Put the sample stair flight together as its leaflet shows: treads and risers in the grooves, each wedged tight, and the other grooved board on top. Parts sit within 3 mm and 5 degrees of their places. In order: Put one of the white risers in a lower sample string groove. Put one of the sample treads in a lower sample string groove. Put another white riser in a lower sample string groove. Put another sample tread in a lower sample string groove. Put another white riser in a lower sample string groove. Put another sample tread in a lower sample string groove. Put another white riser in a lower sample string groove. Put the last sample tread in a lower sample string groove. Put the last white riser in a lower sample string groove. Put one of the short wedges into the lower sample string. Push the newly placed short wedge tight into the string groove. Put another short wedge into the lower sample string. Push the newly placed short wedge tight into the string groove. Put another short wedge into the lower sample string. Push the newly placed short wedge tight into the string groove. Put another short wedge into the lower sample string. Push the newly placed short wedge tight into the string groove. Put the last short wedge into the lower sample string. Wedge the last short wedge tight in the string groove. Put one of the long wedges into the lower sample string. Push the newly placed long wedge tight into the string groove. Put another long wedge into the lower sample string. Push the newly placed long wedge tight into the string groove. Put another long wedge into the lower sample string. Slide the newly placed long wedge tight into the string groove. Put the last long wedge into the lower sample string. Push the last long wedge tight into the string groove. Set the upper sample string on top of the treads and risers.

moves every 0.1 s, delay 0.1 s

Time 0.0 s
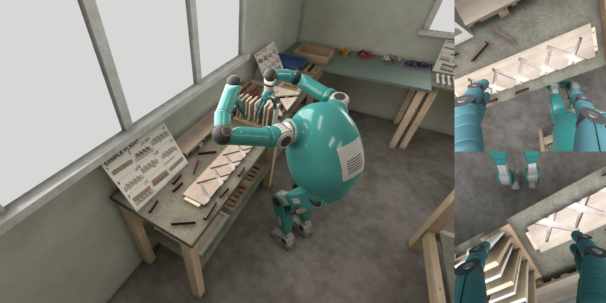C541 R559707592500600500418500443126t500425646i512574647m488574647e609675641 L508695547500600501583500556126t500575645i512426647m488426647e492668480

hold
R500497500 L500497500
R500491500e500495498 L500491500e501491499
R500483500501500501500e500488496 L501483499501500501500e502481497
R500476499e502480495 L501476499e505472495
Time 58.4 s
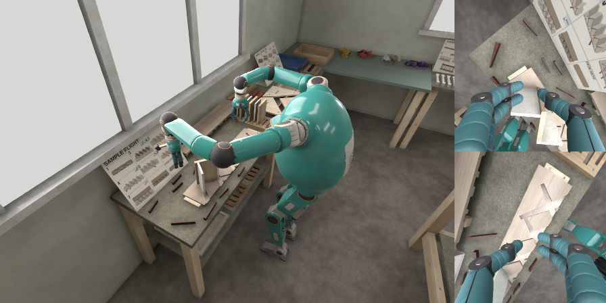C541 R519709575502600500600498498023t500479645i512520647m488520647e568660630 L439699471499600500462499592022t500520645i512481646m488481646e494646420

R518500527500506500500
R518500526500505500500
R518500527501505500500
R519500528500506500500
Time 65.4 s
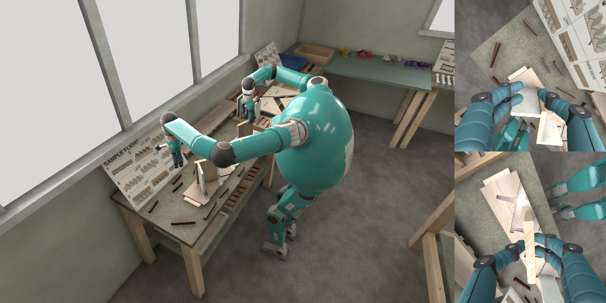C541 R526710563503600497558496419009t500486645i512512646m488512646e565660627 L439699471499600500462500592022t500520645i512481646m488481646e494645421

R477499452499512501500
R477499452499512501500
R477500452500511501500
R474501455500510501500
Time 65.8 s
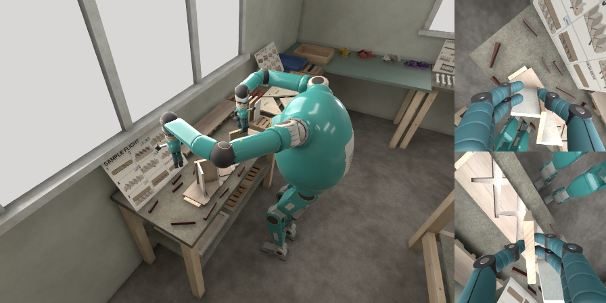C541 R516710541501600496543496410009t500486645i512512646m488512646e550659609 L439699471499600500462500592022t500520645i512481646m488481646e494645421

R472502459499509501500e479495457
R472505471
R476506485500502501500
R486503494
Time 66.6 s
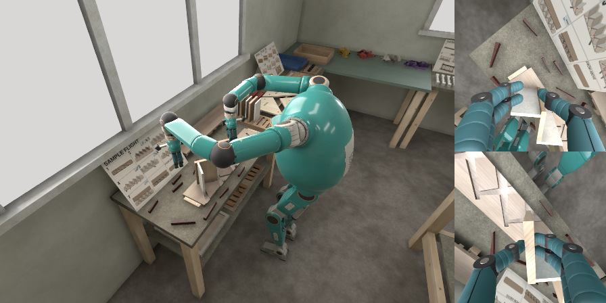C541 R502712528500600496534497406009t500486645i512512646m488512646e543659592 L439699471499600500462500592022t500520645i512481646m488481646e494645421

hold
hold
R501506499
R501512498501499501500
R500513498
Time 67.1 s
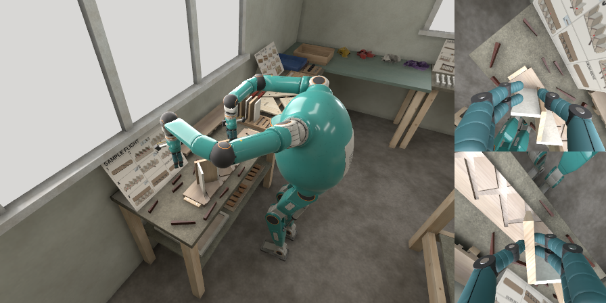C541 R503715527500600497535497406009t500486645i512512646m488512646e543660592 L439699471499600500462500592022t500520645i512481646m488481646e494645421

R497510500
R492506501499501500500
R488502501
R487500499499500500500
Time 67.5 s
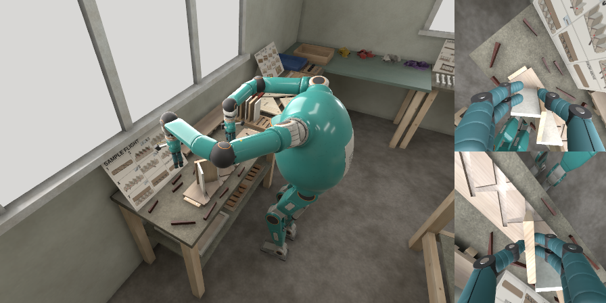C541 R500718527500600497534497406009t500486645i512512646m488512646e543662591 L439699471499600500462500592022t500520645i512481646m488481646e494645421

R489500497
R490499496
R490499496
R490499496
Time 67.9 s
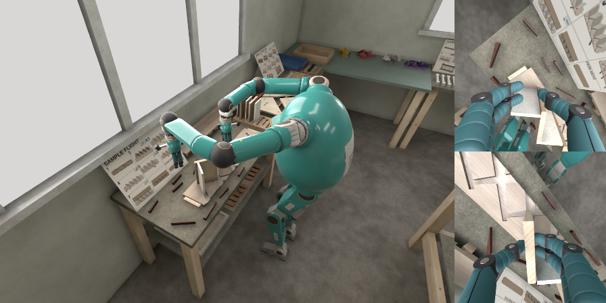C541 R495718526500600496535496406009t500486645i512512646m488512646e542662587 L439699471499600500462500592022t500520645i512481646m488481646e494645421

R490500497
R492500496
R494501496
R497501497501499501500
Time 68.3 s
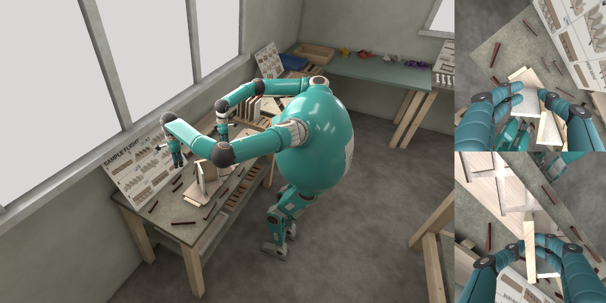C541 R491719524500600496535496406009t500486645i512512647m488512646e541662583 L439699471499600500462500592022t500520645i512481646m488481646e494645421

R500502498
hold
hold
hold
Rt500512495i500490496m500490496
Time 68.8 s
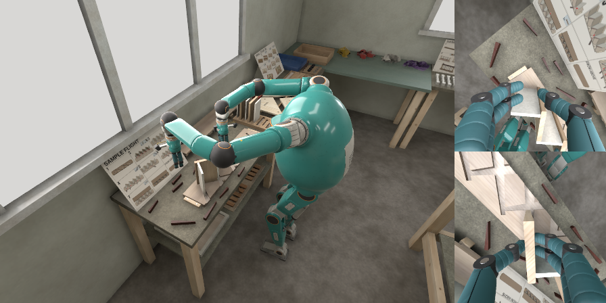C541 R491719524499600497535497407009t500486645i512512647m488512647e541662582 L439699471499600500462500592022t500520645i512481646m488481646e494645421

Rt500499500i500499500m500499500
Rt500498500i500501500m500501500
Rt500497500i500503500m500503500
Rt500497500i500504500m500504500
Rt500494500i500508500m500508500
hold
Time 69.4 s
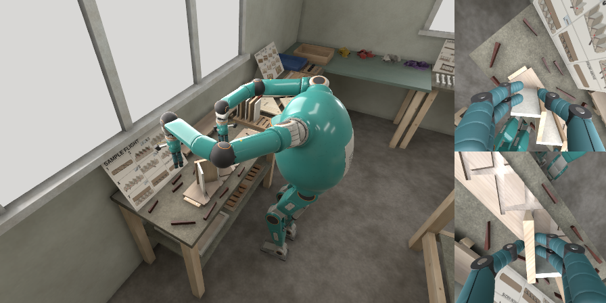C541 R491719524499600497535497407017t500482645i512516647m488516647e541662582 L439699471500600500462500592022t500520645i512481646m488481646e494645421

Rt500497500
hold
hold
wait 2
R500488500i500499499m500499499
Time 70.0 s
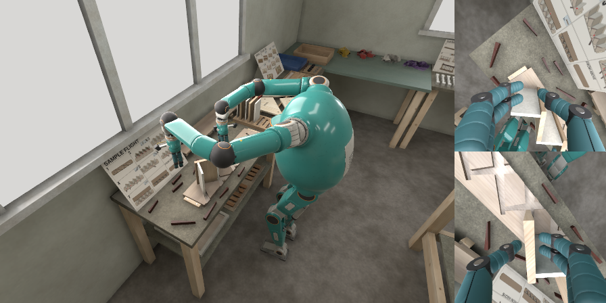C541 R491719524499600497535497407027t500478645i512522647m488522647e541662582 L439699471499600500462500592022t500520645i512481646m488481646e494645421

R500476499t500506498i500494498m500494498
R499473495t500502500i500496500m500496500
R500477493500499499500t500505499i500496499m500496499
R506486504500497499500t500513496i500490497m500490497
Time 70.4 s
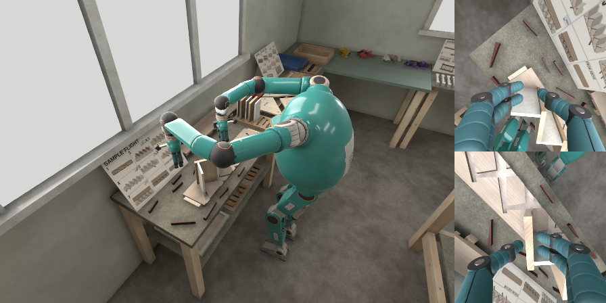C541 R491710522499600497536497407020t500481644i512518646m488518646e540656580 L439699471499600500462499592022t500520645i512481646m488481646e494645420

R514495520501496500500t500501500i500498500m500499500e505496525
R517500528500495500500t500507497i500493498m500493498e507499534
R517500529500495500500t500493503i500505502m500505502
R516501528500495500500
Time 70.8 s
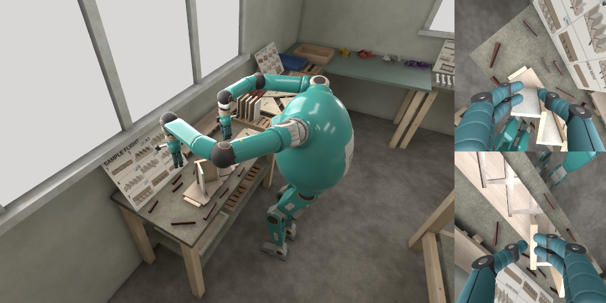C541 R496707529499600497541498409009t500486643i512513645m488513645e542655589 L439699471499600500462499592022t500520645i512481646m488481646e494645420

R516500528500495499500
R516501529501496499500
R516500529501496500500
R516500528500496500500
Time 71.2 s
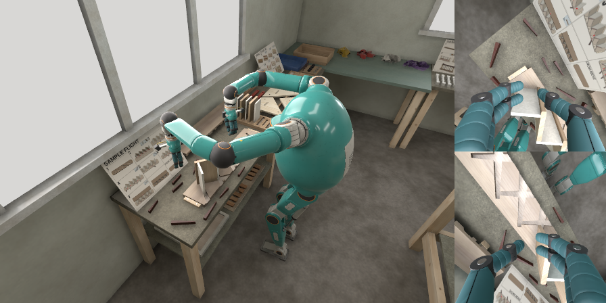C541 R504708544500600498548498412018t500482645i512517646m488517646e549657606 L439699471499600500462499592022t500520645i512481646m488481646e494646420

R516501528500496499500
R516501529501495499500
R516501529501495499500
R515500528500496500500e519498524
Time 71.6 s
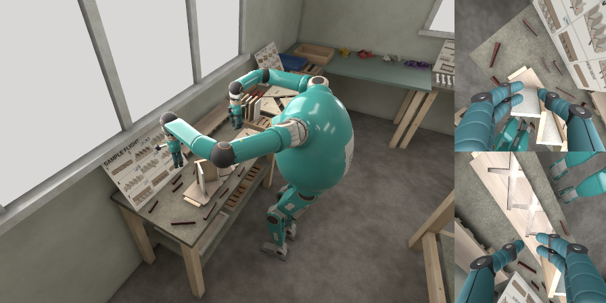C541 R510708555500600498553498415018t500481645i512517646m488517646e555658616 L439699471499600500462499592022t500520645i512481646m488481646e494646420

R515500529500496500500e521497524
R516501529500496500500
R516501528500496499500
R515501528501496499500
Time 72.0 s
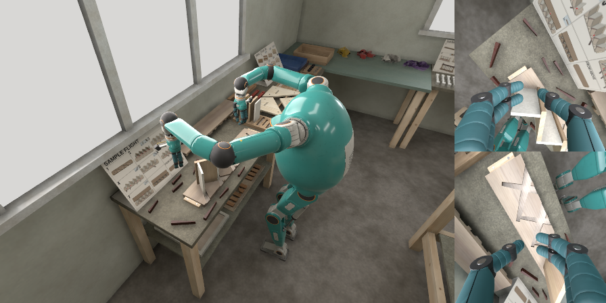C541 R518708569500600498559498419018t500481645i512517646m488517646e567658629 L439699471499600500462499592022t500520645i512481646m488481646e494646420

R515500529501496500500
R516500529500496500500
R516501529500496500500
R515501528501495500500
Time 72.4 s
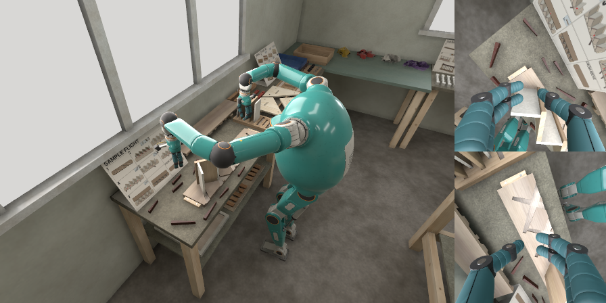C541 R525708582500600498564499423018t500481645i512517646m488517646e578658637 L439699471499600500462499592022t500520645i512481646m488481646e494646420

R515500528501495500500
R516500529500496499500
R515501529500496499500
R515501529501496500500
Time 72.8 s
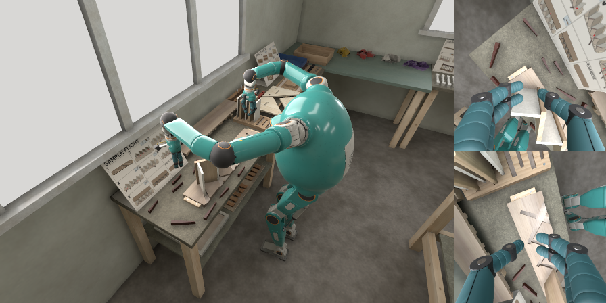C541 R531708593500600499569499427018t500481645i512517646m488517646e588657642 L439699471499600500462499592022t500520645i512481646m488481646e494646420

R516501528501496500500e529493510
R515501529500496500500
R515501529500496500500
R515500529501496500500
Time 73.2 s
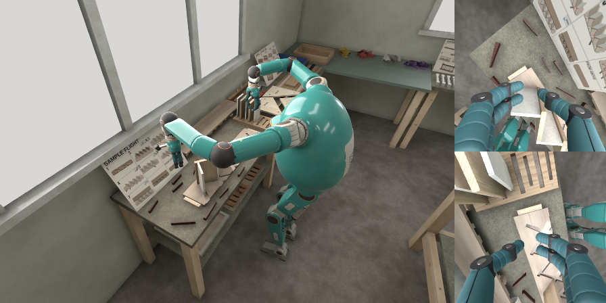C541 R538709606500600499573499432018t500481645i512517646m488517646e601655647 L439699471499600500462499592022t500520645i512481646m488481646e494646420

R515500529501496500500
R515501529500496500500
R515501529500496500500
R514501529501496500500
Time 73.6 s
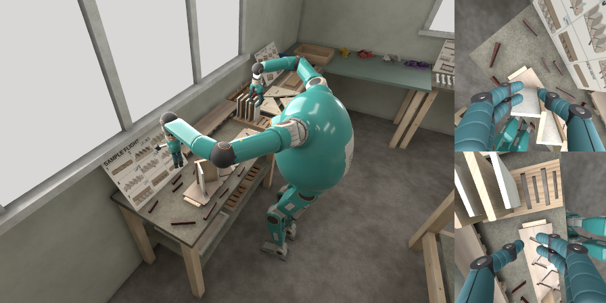C541 R546709621500600500578500437018t500481645i512517646m488517646e616653649 L439699471499600500462499592022t500520645i512481646m488481646e494646420

R514501530501496500500
R514501530500495500500
R512501529500495500500
R507502528501496500500
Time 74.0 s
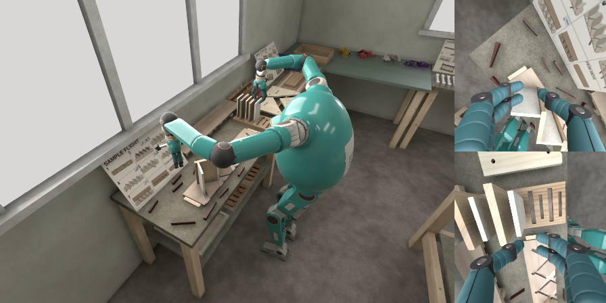C541 R552710634500600500582500443018t500481645i512517646m488517646e626650649 L439699471499600500462499592022t500520645i512481646m488481646e494646420

R502502526501497500500
R498503518501496499500
R495503509501496499500
R496502503500498500500
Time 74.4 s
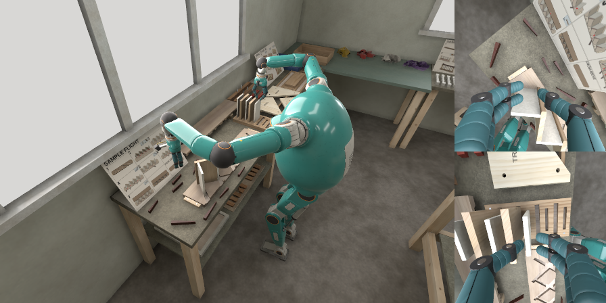C541 R553711643501600501585500448019t500481645i512517646m488517646e626651649 L439699471499600500462500592022t500520645i512481646m488481646e494646420

hold
hold
hold
hold
hold
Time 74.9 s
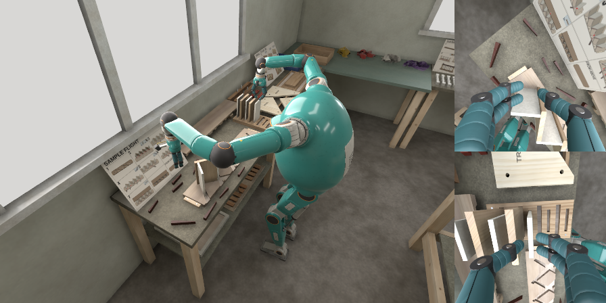C541 R552711644501600501586500449019t500481645i512517646m488517646e626651649 L439699471499600500462500592022t500520645i512481646m488481646e494646420

R501506499
R502512498e502499500
R502513499
R501511500
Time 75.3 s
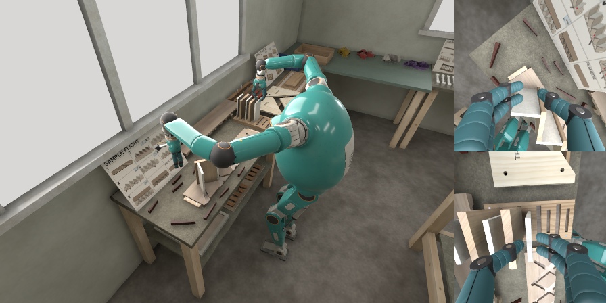C541 R552715643501600501586500449019t500481645i512517646m488517646e626651649 L439699471500600500462500592022t500520645i512481646m488481646e494646420

R500510500
R500509500
R500505500
hold
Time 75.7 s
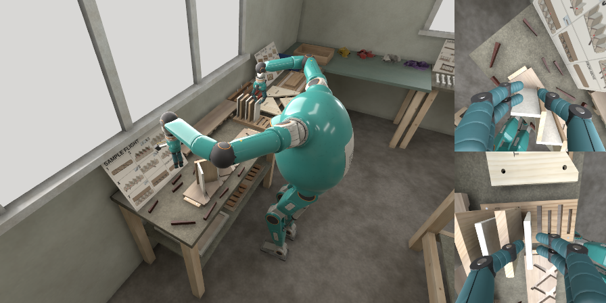C541 R553719643501600501586500449019t500481645i512517646m488517646e626652649 L439699471499600500462499592022t500520645i512481646m488481646e494646420

hold
R499500500t500504500i500496500m500496500
R498500501
R498500501t500505500i500496500
Rt500504500i500496500m500496500
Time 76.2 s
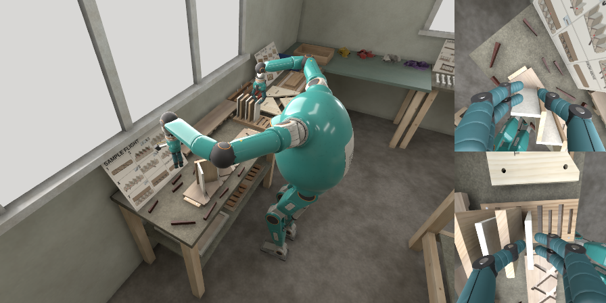C541 R552719643501600501586500449012t500485645i512514646m488514646e626653649 L439699471499600500462500592022t500520645i512481646m488481646e494646420

Rt500504500i500496500m500496500
Rt500504500i500496500m500496500
Rt500501500i500500501m500501500
Rt500509496i500494497m500494497
Rt500518491i500486494m500487494
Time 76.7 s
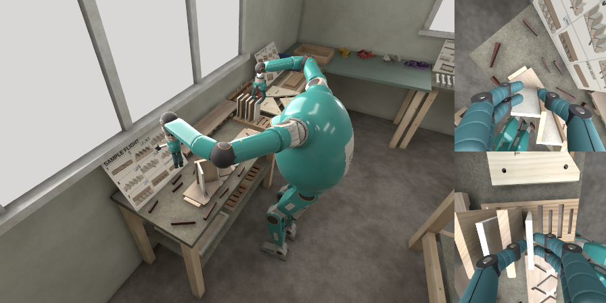C541 R552719643501600501586500449007t500488646i512512647m488512646e626653649 L439699471499600500462500592022t500520645i512481646m488481646e494646420

Rt500524486i500480490m500481491
Ri500482491
Ri500481491
Rt500522488m500482492
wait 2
R502491498
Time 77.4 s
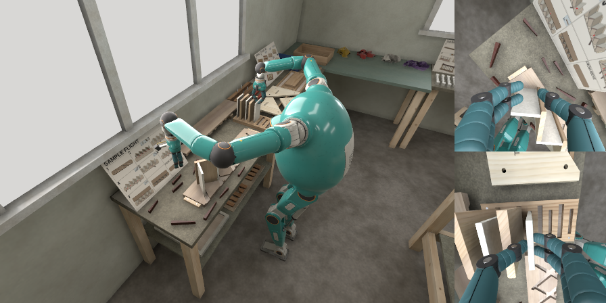C541 R552719643501600501586500449004t500490644i512511646m488511646e626653649 L439699471499600500462499592022t500520645i512481646m488481646e494646420

R503482495
R501478488500500499500
R497479480499500497500
R488487470
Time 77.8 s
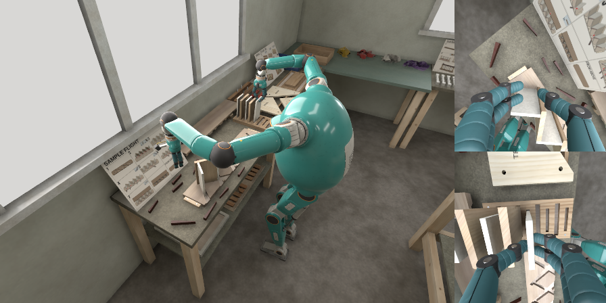C541 R553711640502600501586499449004t500490644i512511646m488511646e625650649 L439699471499600500462499592022t500520645i512481646m488481646e494646420

R481496461499500499500
R478500456499500499500
R478500454499499499500
R479500453499496499500e460506494
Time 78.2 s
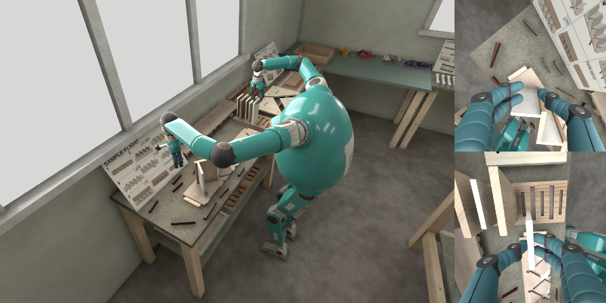C541 R544709622504600499586496449004t500490644i512511646m488511646e610655648 L439699471499600500462500592022t500520645i512481646m488481646e494646420

R480500453499492499500
R482500453499488500500
R484501453499486500500
R483499453500484500500
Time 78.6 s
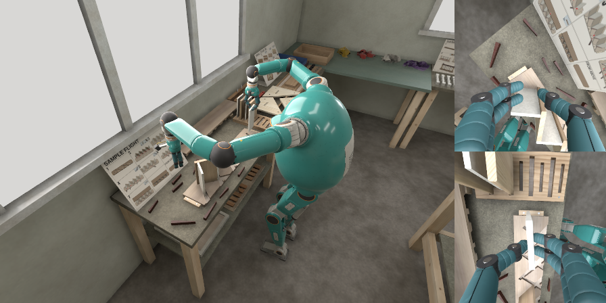C541 R536709601505600499592495462004t500490644i512511646m488511646e592657644 L439700471500600500462500592022t500520645i512481646m488481646e494646421

R483500453500484500500
R483500452500485500500
R484500452500485500500
R484500453499484501500e462499472
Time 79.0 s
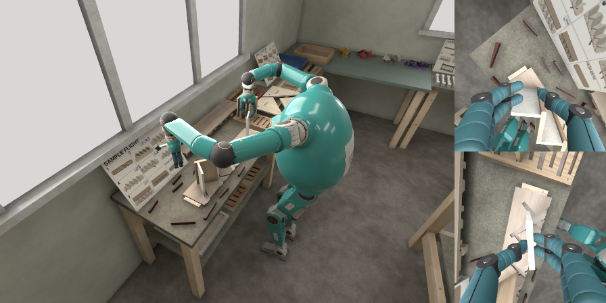C541 R528709580505600501599495485004t500490644i512511646m488511646e573660633 L439699471499600500462500592022t500520645i512481646m488481646e494645421

R483500453499484501500
R483500453500484500500
R483500452500484500500
R484500453499485501500
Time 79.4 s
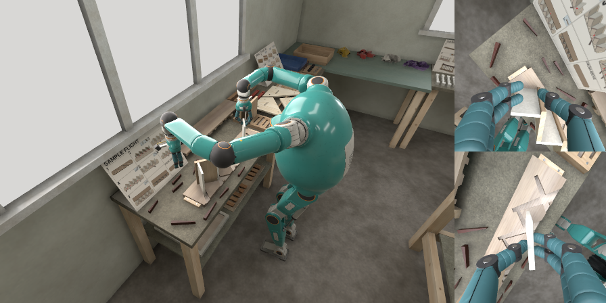C541 R521710559505600502599495510004t500490644i512511646m488511646e557659618 L439699471499600500462500592022t500520645i512481646m488481646e494646421

R483500453499485501500
R479501456500486500500
R476503461500489500500
R475505473499493501500
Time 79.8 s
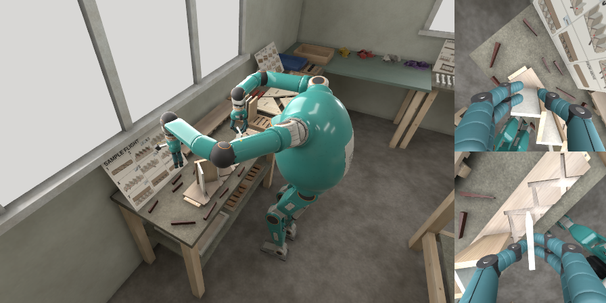C541 R513710541505600502596495529004t500490644i512511646m488511646e548659604 L439699471499600500462500592022t500520645i512481646m488481646e494646421

R478506486
R487504495
hold
R500499500
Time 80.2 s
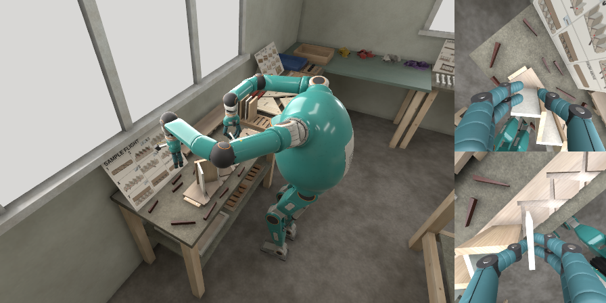C541 R505712533504600502593495535004t500490644i512511646m488511646e544660594 L439699471499600500462500592022t500520645i512481646m488481646e494646421

hold
hold
hold
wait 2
R495504498501501500500
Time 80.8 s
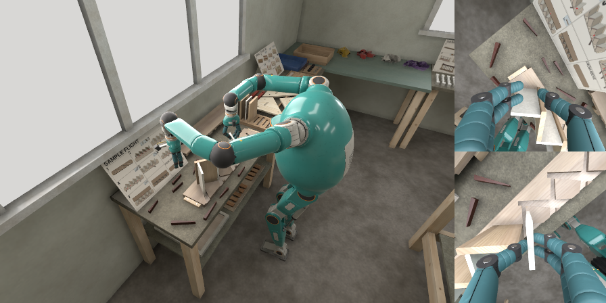C541 R505712533504600502594496535004t500490644i512511646m488511646e544659594 L439699471499600500462500592022t500520645i512481646m488481646e494646420

R490509496
R490511496
R494511498500501500500
R496508502
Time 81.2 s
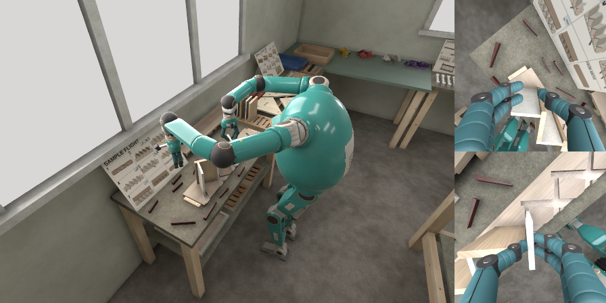C541 R501715532504600503594495534004t500490644i512511646m488511646e543661591 L439699471499600500462500592022t500520645i512481646m488481646e494646420

R497505505
R497503508
R496501509
R496501507i500480490m500481491
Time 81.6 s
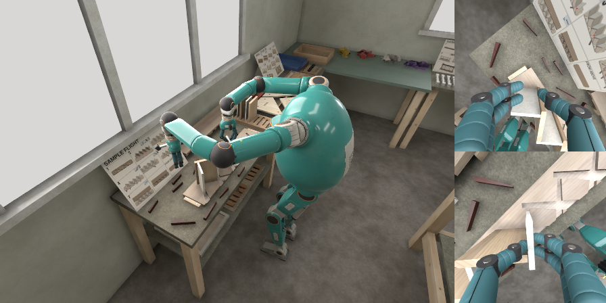C541 R500718534504600502594495533004t500490644i512511646m488511646e543662592 L439699471499600500462499592022t500520645i512481646m488481646e494646420

R498502504
R499503502
R499503500
hold
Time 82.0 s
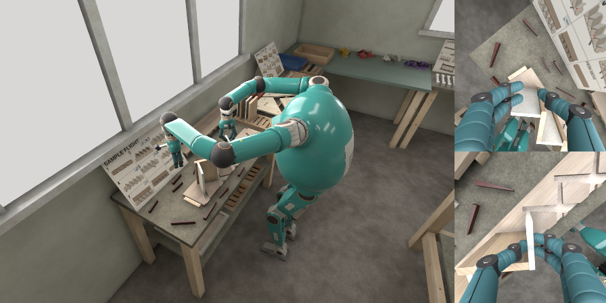C541 R499719536504600502594496533004t500490644i512511646m488511646e543663593 L439699471499600500462499592022t500520645i512481646m488481646e494645420

hold
Rt500516492i500485493m500486494
Rt500506498i500495498m500495498
Rt500499500i500501500m500501500
Rt500498500i500502500m500502500
Rt500497500i500503500m500503500
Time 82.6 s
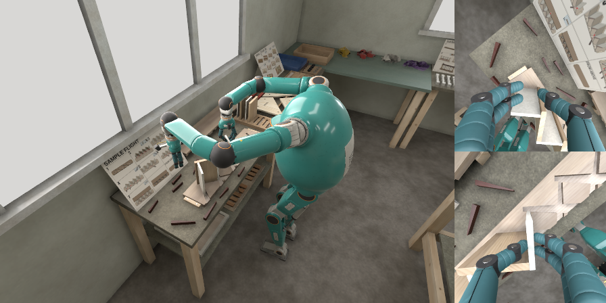C541 R499719536504600502594495533008t500488645i512513646m488513646e543663593 L439699471500600500462500592022t500520645i512481646m488481646e494646421

Rt500496500i500504500m500504500
Rt500493500i500506500m500506500
Rm500504500
Ri500503500
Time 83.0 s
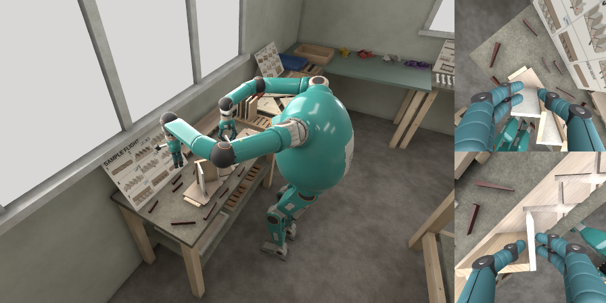C541 R499720536504600502594495533019t500482645i512518646m488518646e543663592 L439699471499600500462499592022t500520645i512481646m488481646e494646420

hold
hold
hold
hold
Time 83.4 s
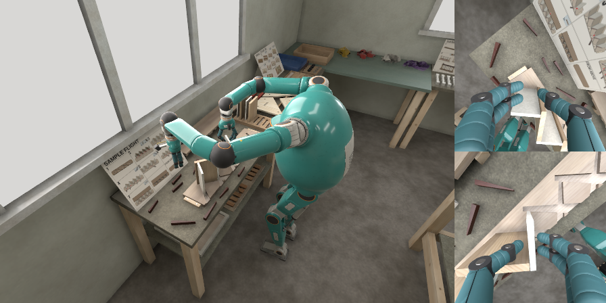C541 R499720536504600502594495533021t500481645i512519646m488519646e543663592 L439699471499600500462499592022t500520645i512481646m488481646e494645420

hold
hold
R501488500t500498500i500501500m500501500
R500476499e499483499
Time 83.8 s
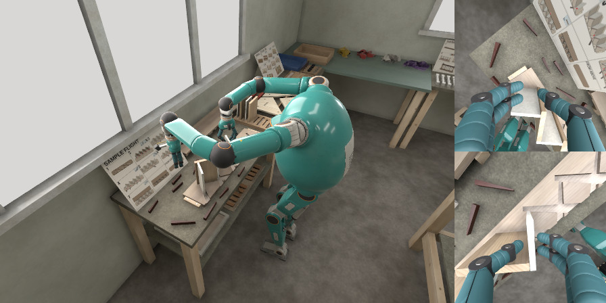C541 R499718536504600502594495533021t500480645i512519646m488519646e543662593 L439699471499600500462500592022t500520645i512481646m488481646e494646420

R499472494
R500477492500501499500
R506487504500504499500
R512494521500507500500
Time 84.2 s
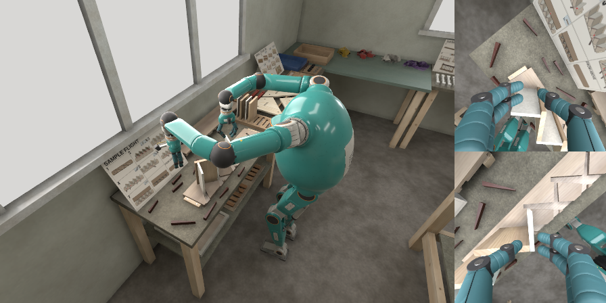C541 R499708535504600503595495531024t500479645i512520646m488519646e543656592 L439699471500600500462499592022t500520645i512481646m488481646e494645420

R515499530500508501500
R515500531500507501500
R515500531500507500500
R514500531500507499500
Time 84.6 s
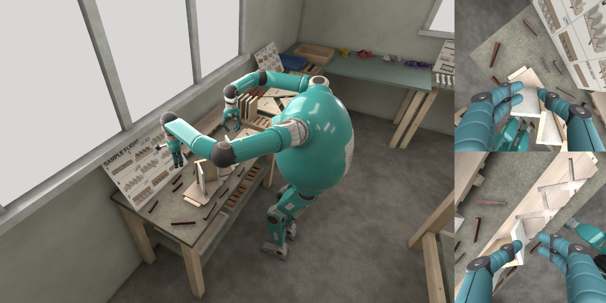C541 R506707548503600502598497520024t500479645i512520646m488519646e549657607 L439699471499600500462499592022t500520645i512481646m488481646e494645421

R514501530500507500500
R514501530500506500500
R514500531500506500500e519498527
R513500531500507500500
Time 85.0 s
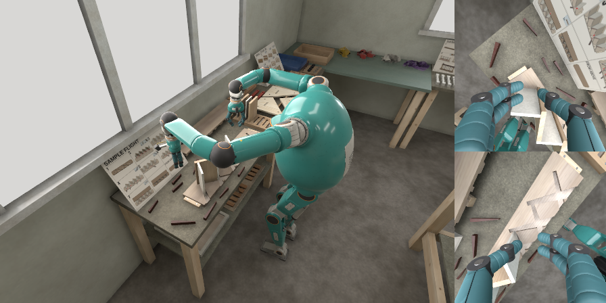C541 R512708562503600501599497510024t500479645i512520646m488520646e557658619 L439699471499600500462499592022t500520645i512481646m488481646e494646420

R513500531500507500500
R514500530500506500500
R514501531500506500500
R514501531500506500500
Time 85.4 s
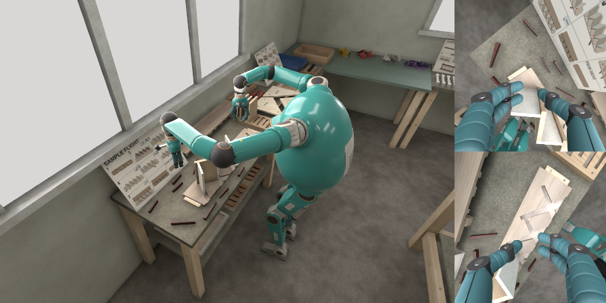C541 R518708576502600501600498500024t500479645i512520646m488520646e568658630 L439699471499600500462499592022t500520645i512481646m488481646e494646420

R514500531501506500500
R513500530501506500500
R513501530500507500500
R514501531500506500500
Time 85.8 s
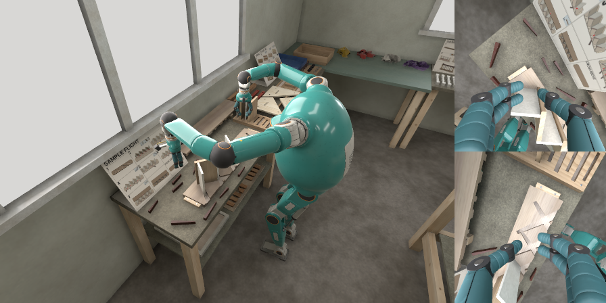C541 R525708589502600501599498490024t500479645i512520646m488520646e579658638 L439699471499600500462499592022t500520645i512481646m488481646e494646420

R514500531500506500500
R513500530500506500500e527494513
R513501531500506500500
R513500531500506500500
